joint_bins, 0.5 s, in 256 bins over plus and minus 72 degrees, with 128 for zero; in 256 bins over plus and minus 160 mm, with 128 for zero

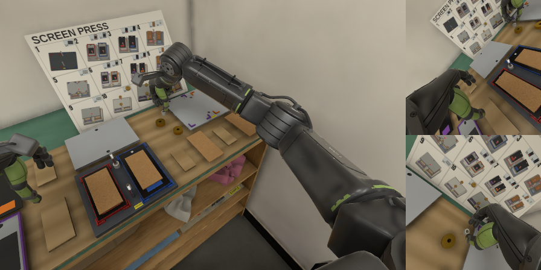R joints 72 16 -58 66 48 -72 22, 660 -70 48, 0 -1 -100, 95 32 0, 24, tips 15 28 124, 24 66 125, 6 66 126, -10 40 66, -21 39 59. L joints 103 66 -93 134 65 -79 71, 418 224 106, 0 0 -100, -100 0 0, 70, tips 15 -4 124, 24 -89 125, 7 -89 125, -10 -41 66, -22 -39 60. Torso joints 297. Base. Head -19 46. Camera 99 -24 467, 66 -23 -72, -32 -95 0

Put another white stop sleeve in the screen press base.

128 128 128 127 128 129 128 62 128 128 128 128 128 128 128 128 128 128 128 128 128 128 128 128 128 128 128 128 128 128 185 128 128 128 128 128 128 128 128 128 128 128 128 128 128 128 128 128 128 128 128 128
